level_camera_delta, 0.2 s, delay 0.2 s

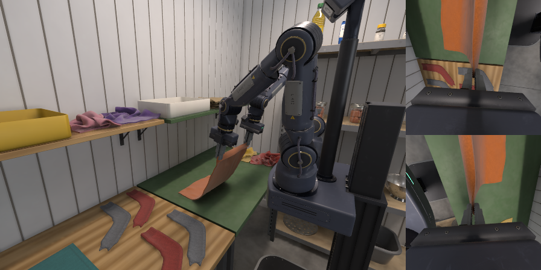R 236 310 978, -16 98 14, -74 -21 64, 5. L 72 310 780, -16 98 13, 76 21 -62, 5. Base. Camera 585, 0 27 96, 100 -1 0

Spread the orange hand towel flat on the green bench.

R519443493504496504501 L526442487503498504501 B500500500
